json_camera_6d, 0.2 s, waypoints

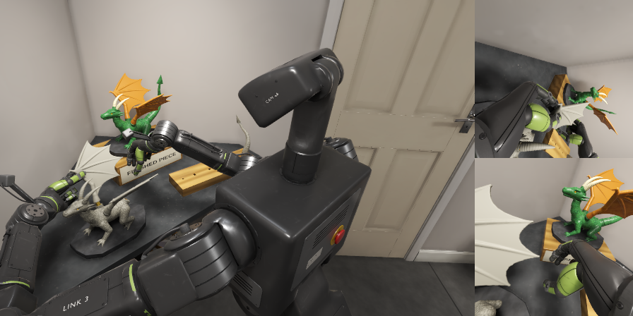R -355 31 1064, -39 83 39, -49 -55 68, 40, tips 15 19 124, 23 74 125, 6 74 125, -10 40 66, -21 39 60. L -457 50 898, 50 -53 69, 71 -21 -67, 3, tips 15 -38 124, 23 -54 125, 7 -56 124, -10 -43 56, -22 -41 51. Base. Camera 771, 8 -83 -55
{"right": {"position": [-0.355, 0.031, 1.064], "rotation": [-0.781, -0.078, -0.620, -0.486, -0.547, 0.681], "gripper": 0.040, "thumb": [0.015, 0.019, 0.124], "index": [0.023, 0.074, 0.125], "middle": [0.006, 0.074, 0.125], "ring": [-0.010, 0.040, 0.066], "little": [-0.021, 0.039, 0.060]}, "left": {"position": [-0.457, 0.050, 0.898], "rotation": [-0.497, -0.825, -0.269, 0.710, -0.208, -0.673], "gripper": 0.003, "thumb": [0.015, -0.038, 0.124], "index": [0.023, -0.054, 0.125], "middle": [0.007, -0.056, 0.124], "ring": [-0.010, -0.043, 0.056], "little": [-0.022, -0.041, 0.051]}, "base": [0.000, 0.000, 0.000]}

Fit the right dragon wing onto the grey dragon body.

{"right": {"position": [-0.355, 0.033, 1.064], "rotation": [-0.780, -0.076, -0.621, -0.488, -0.548, 0.679], "gripper": 0.040, "thumb": [0.014, 0.019, 0.124], "index": [0.023, 0.075, 0.125], "middle": [0.006, 0.074, 0.125], "ring": [-0.010, 0.041, 0.066], "little": [-0.021, 0.039, 0.059]}, "left": {"position": [-0.453, 0.058, 0.901], "rotation": [-0.498, -0.825, -0.268, 0.709, -0.209, -0.674], "gripper": 0.000, "thumb": [0.016, -0.054, 0.118], "index": [0.022, -0.046, 0.122], "middle": [0.006, -0.045, 0.119], "ring": [-0.011, -0.042, 0.056], "little": [-0.021, -0.041, 0.051]}, "base": [0.000, 0.000, 0.000]}
